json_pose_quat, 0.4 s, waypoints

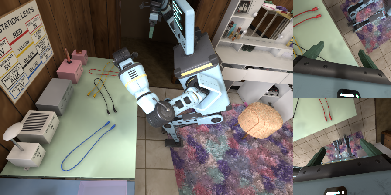R 424 -79 327, 0 0 -100, 0 -100 0, 110. L 478 238 164, -23 -35 -91, -82 57 -1, 110. Base. Camera 399 902 729, -2 -70 -72, -98 -11 14
{"right": {"position": [0.424, -0.079, 0.327], "rotation": [0.001, -1.000, 0.001, -0.001], "gripper": 0.110}, "left": {"position": [0.478, 0.238, 0.164], "rotation": [0.189, 0.452, -0.865, 0.105], "gripper": 0.110}, "base": [0.000, 0.000, 0.000]}

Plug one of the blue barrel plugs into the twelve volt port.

{"right": {"position": [0.425, -0.078, 0.327], "rotation": [0.001, -1.000, 0.000, 0.000]}, "left": {"position": [0.479, 0.239, 0.163], "rotation": [0.190, 0.452, -0.865, 0.105]}, "base": [0.054, 0.060, 0.045]}
